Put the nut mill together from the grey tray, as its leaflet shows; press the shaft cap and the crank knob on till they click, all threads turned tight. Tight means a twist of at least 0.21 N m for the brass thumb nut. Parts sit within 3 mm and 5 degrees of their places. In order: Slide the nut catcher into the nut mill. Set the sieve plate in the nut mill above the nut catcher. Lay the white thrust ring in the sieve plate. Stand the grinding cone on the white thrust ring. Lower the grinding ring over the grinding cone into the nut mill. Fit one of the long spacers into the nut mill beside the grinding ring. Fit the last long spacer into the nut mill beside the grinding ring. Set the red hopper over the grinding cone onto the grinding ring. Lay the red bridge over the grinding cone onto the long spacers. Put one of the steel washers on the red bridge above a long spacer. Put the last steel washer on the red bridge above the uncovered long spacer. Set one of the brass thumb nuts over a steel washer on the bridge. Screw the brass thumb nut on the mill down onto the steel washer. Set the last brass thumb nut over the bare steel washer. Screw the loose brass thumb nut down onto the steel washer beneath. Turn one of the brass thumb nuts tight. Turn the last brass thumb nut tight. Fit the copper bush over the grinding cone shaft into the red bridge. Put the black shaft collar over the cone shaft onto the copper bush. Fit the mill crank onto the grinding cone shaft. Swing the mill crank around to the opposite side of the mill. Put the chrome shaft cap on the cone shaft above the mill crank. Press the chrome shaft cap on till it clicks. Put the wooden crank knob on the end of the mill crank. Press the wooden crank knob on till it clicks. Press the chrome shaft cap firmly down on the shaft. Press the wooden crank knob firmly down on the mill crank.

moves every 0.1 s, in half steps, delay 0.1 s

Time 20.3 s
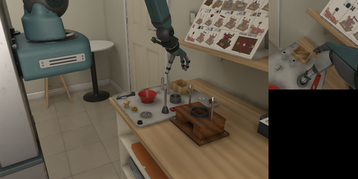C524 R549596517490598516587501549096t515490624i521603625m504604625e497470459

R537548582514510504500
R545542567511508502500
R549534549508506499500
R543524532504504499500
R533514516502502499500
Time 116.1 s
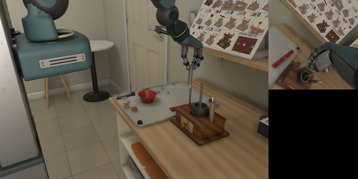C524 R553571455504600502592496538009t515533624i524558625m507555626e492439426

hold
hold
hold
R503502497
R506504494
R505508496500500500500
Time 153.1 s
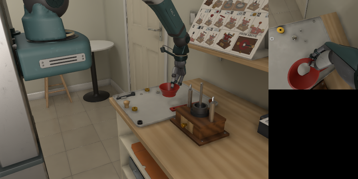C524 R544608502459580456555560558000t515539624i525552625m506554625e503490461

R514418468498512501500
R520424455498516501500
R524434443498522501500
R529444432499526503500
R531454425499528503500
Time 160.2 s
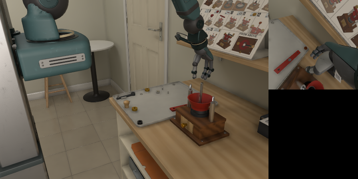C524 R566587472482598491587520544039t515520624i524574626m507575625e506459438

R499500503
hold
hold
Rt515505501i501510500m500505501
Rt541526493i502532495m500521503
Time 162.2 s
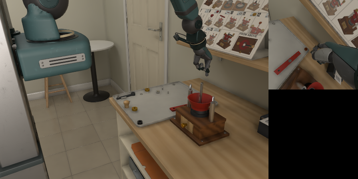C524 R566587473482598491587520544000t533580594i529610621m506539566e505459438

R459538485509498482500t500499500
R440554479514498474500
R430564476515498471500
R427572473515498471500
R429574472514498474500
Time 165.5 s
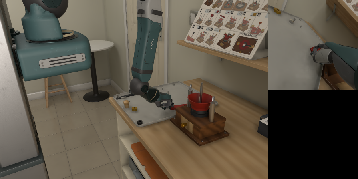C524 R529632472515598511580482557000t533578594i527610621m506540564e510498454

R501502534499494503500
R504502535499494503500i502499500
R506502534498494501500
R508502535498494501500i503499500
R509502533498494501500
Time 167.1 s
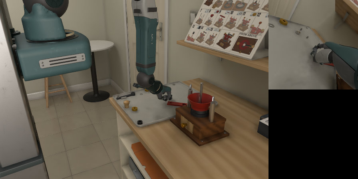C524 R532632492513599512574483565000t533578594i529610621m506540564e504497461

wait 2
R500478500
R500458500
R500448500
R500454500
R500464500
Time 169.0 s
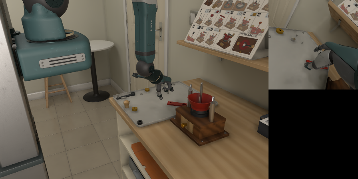C524 R532619492513599512574483565054t520505627i518606624m506542572e502484460

Rt496483496
hold
Rt499496499
hold
hold
R524500489493500498500t500505501i500490502
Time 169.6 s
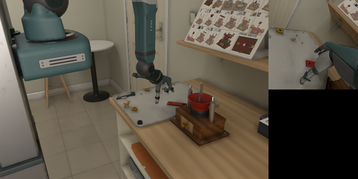C524 R532619492513599511574483566071t515488623i515605624m506543574e502484460

R550500478489500498500t500513502i500482498
R570500469485502499500t500513501i500484496
R577500466483500500500t500512501i500486488
R573500468483500500500i501488485
R561500470485500501500i501489488
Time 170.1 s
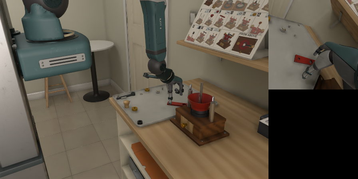C524 R548620485513599499574491567042t515504627i515580613m506543574e508484453

R545500478490500501500t500500497i501497494
R531498485494500500500t500503493i500498498
R516500490496500499500t500509486i500499500
Rt500511483
Rt500510487
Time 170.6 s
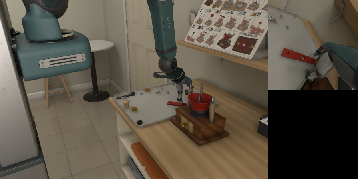C524 R555620481513599493573495568026t516516611i517573607m506543574e510484450

R500500500500500500500t499501502i500496499
Rt500498502i500500499
Rt501502498i500501500
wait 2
R501506504495490493500
R503512508491480486500
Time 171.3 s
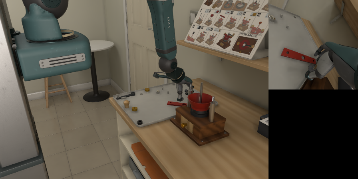C524 R556620481515599492572495569024t517519607i516574607m506543574e510484450

R502516512487474481500
R503516514487474481500
R503518514488474479500
R504518511488474479500
R504518511486474479500
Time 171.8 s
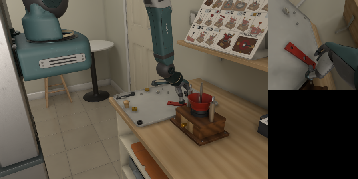C524 R557624484534593487552493585024t517519607i516574607m506543574e510491453

R504518511486476479500
R501522510487478481500
R501526510490480482500
R500528506493486487500
R499526503
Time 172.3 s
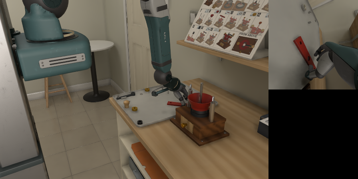C524 R558630486551585485535495594024t517519607i516574607m506543574e509499455

R500514500
R500506500500500500500
R500500500
Rt500504500i500495500
hold
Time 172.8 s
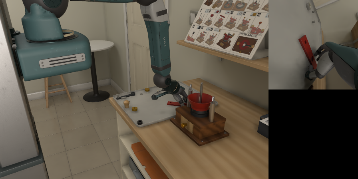C524 R558632486551585485534495594023t517520607i516574607m506543574e509501455

hold
Ri500495500
Rt500501500
Rt501503500i501495500
Rt501503500i501495500
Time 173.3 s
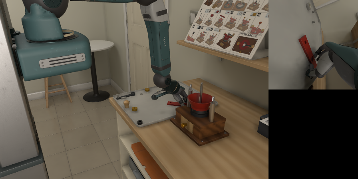C524 R558632487551585486534495594015t517525607i517566608m506543574e509501455

Rt501504500i500501500
Rt500500499i500499500
Rt499501499i500497499m500501499
Rt500502499i501495498m501500497
hold
Rt500503499i500496498m500500497
Rm500500497
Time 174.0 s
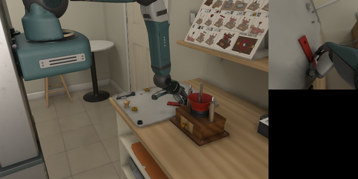C524 R558632486551585485534495594013t517526606i517565608m506543570e509501455

Rm500500497
Rm500500497
hold
R498500501502504506500m500500497
R497500503508514516500
R496500506511520524500
R494500506513524525500m500501499
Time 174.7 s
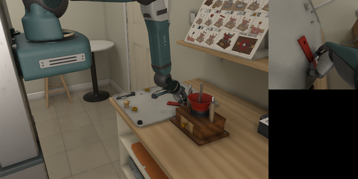C524 R558632487544589485541495591012t517527607i517566608m506543565e509499455

R491500505513526525500
R489500506514526523500
R489500506514526523500
R491502505516526520500
R491502505515526518500
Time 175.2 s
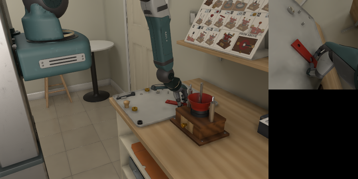C524 R554632489519598491563495577013t516527607i517566608m506544565e509497455

R491502505514522516500
R494502502508516512500
R498502501504508505500
Rt501501499i500497499
Rt499500500i500500501
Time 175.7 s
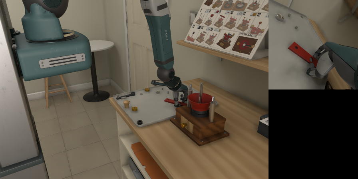C524 R552633490510599496572495569013t516527607i517566608m506544565e509497455

Rt500498500i500502500
Rt499495501i499505500
Rt500492499i499510499m500500502
Rt500492500i499508500m500499506
Rt500496500m500500506
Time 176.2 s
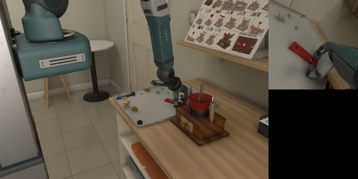C524 R553633490510599496572495569026t516519606i516576608m506543568e509497455

Ri500501500m500500506
R500492500499496498500t501500500m500500504
R500482500496490495500m500500503
R500478500493486492500
R501484502490482491500
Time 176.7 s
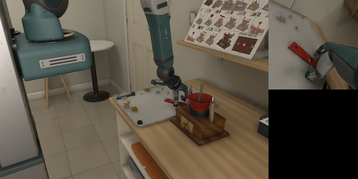C524 R553630490514599494568495573026t516518607i516576608m506544574e509494455

R501492502493486492500
R500498500496492495500
hold
hold
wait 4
R500510500501502502500t500502500i500498500
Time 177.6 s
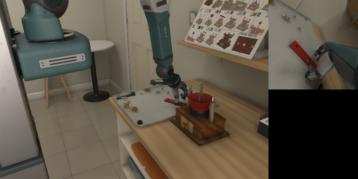C524 R553629490519598491563495577026t516518607i516576608m506544574e508494455

R499518498501504502500t500504499i500496499m500500498
R499520498t500501500i500499500m500500501
R499516498m500500501
R500508500
hold
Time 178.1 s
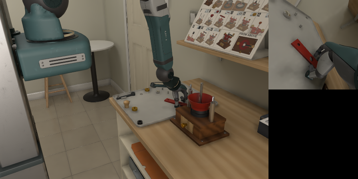C524 R553633490518598491564495577024t516520607i516574608m506544574e509497455

R500500500
Rt501504500i501495500
hold
Ri500495500
Rt500503500i500495500
Ri500495500
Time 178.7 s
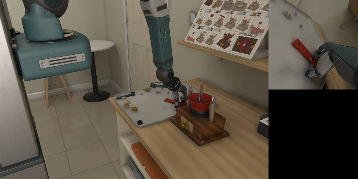C524 R553633490518598491564495577018t517523607i517569608m506544574e509497455

Rt500503500i501495500
Rt500503500i500501500
Rt500499500i500499500
Rt500502498i500496498m500500499
Rt500505497i501491496m500500497
R500500500500500500500t501508497i502491496
Rm500500497
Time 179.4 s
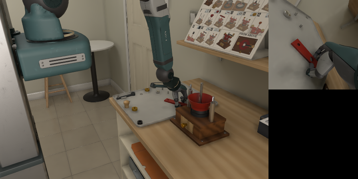C524 R553633490518598491564495577013t517526606i518565607m506544572e509497455

Rt501509497i502490496m500500497
Rm500500497
Rm500500497
R500496500
R500470500m500500497
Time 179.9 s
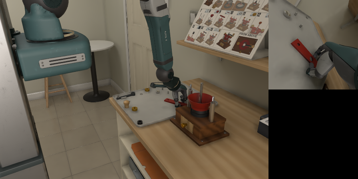C524 R553633490518598491564495577013t517527607i518565608m506544568e509497455

R501438497
R505410490500504500500m500500497
R508400480501506502500
R518402460501512502500m500501498
R526412442503516501500
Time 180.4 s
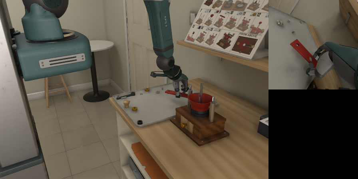C524 R554614487517598491566495575013t518527607i518565608m506544564e507477451

R530422430503520501500
R532426423501520504500
R535428420501522504500
R537428417503522503500
R537430417503522501500
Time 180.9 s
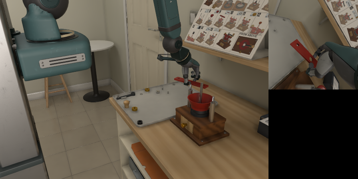C524 R562592466513599491580495560013t518527607i518565608m506545563e506459437

R535430418503522501500
R531432415503522503500
R524440413501522504500
R498468416503520501500
R472502425503516501500
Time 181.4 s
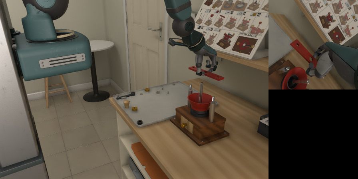C524 R569577447510599491590495544013t518527607i518565608m506545563e502447423

R460536446500510500500
R466554470
R480552486
R492538494
R497520499
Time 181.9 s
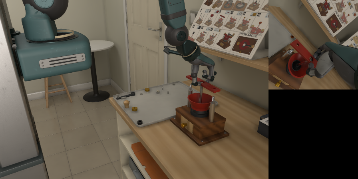C524 R561588438509599491592495538013t518527607i518565608m506545563e507452422

R500506500
hold
hold
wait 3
R500504500
R503508501498498501500
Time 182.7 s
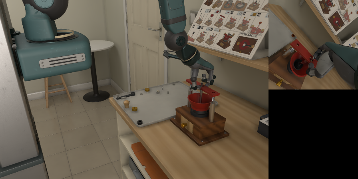C524 R561589438509599491592495539013t518527607i518565608m506545563e507453422

R503510501
R500510500
R500510500
R500510500
hold
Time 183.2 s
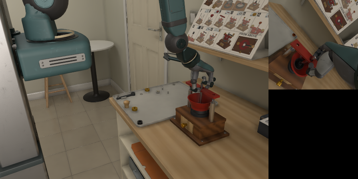C524 R561592438509599490592495539013t518527607i518565608m506545563e509455422

hold
hold
hold
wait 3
R500506500
R500514500
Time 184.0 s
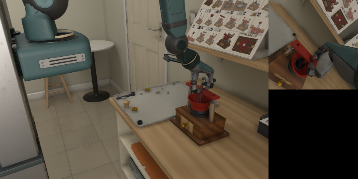C524 R561592438509599490592495539013t518527607i518565608m506545563e509456422

R500518500
R500518500
R500516500
R500514500
R500510500
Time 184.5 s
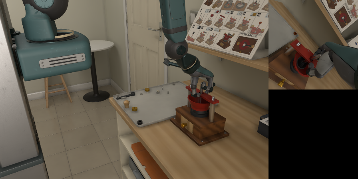C524 R561597438509599490592496539013t518527607i518565608m506545563e512460423

hold
hold
Rt500507497i501491496m500500499
Rt500503499i500496499
Rt500499500i500501500m500500501
Rt500497500i500503500m500500501
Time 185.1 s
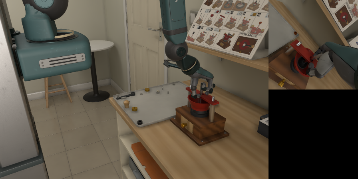C524 R561597438509599490592496539013t518527607i518566608m506545563e512460423

Rt500494501i500505500
Rt499494500i499507500m500499504
Rt499497499i499505499m500500506
Ri499502499m500500506
Rm500500506
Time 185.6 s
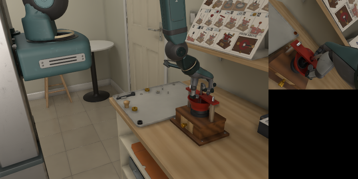C524 R561597438509599490592495539023t517521606i517573607m506545569e512460423

Rt500501500m500499505
hold
hold
R500476500
R500452500
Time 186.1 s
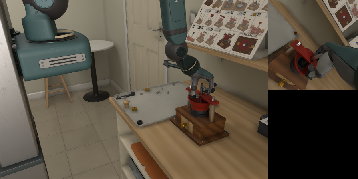C524 R561596438509599490592495539022t517521606i517573607m506543574e511459423

R498440501
R498444501
R500456500
R502470499
R502484499
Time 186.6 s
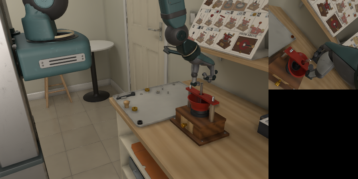C524 R561583438509599490592495539022t517521606i517573607m506543574e504448421

hold
R500500500
hold
Ri500500501
Rt513507503i499508504m500500506
Rt536525501i501533508m498510532
Rt548544490i502552501m497553551
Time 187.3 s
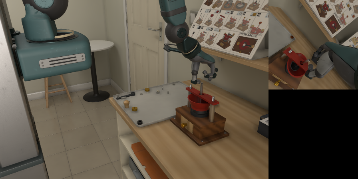C524 R561582438509599490592495539020t524525609i516577611m506543578e504448421

Rt537558475i508556487m498597529
Rt509560466i508535485m500598495
Rt490543474i508517488
Rt486522486m501512492
Rt490504500i503498502m500494505
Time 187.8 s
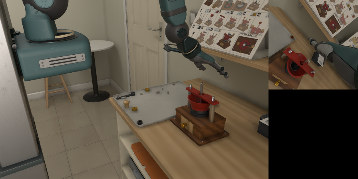C524 R561582438509599490592495539028t561602574i526641600m504650607e504448421

Rt495493510i502489510m500445520
Rt490485516i502477518m501403494
Rt482480516i502474517m501406454
Rt478482512m499448439
Rt486490504i500491504m500488459
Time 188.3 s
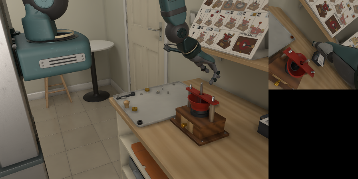C524 R561582438509599490592495539000t544586592i529616618m505543591e504448421

Rt493496501i500496502
Rt499498500m500500495
R497502503i500499501m500500498
R480514522502496499500t500498500
R463528545504490499500t499499500
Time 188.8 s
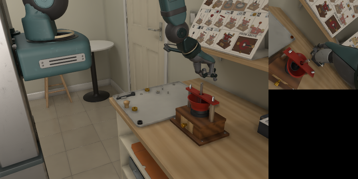C524 R561583438509599491592495540000t534579594i529610621m505540564e504448422

R446538564503486497500
R437544573506484498500
R434546578506482498500
R433546581506480498500
R433548581506480498500
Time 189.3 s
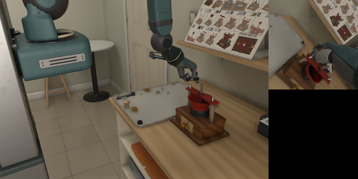C524 R546593455512599496585492552000t533578594i529610622m505540564e505457436

R433548581506480500500
R433546581506480500500
R432546579506480500500
R432546579506480500500
R433546581506480500500
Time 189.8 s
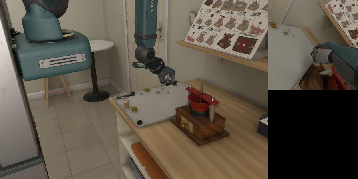C524 R529606476513599503575489566000t533578594i529610622m505540564e502470453

R432546579506480500500
R432546579506480500500
R432548579507480502500
R432546579507480502500
R438540571507482502500
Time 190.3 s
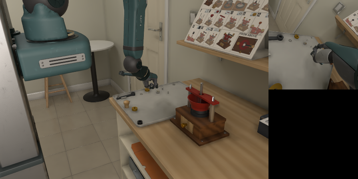C524 R513618496511599510561485577000t533578594i529610622m505540564e492483469

R447534561504484501500
R461526546504488501500
R473518531
R486508515503498501500
hold
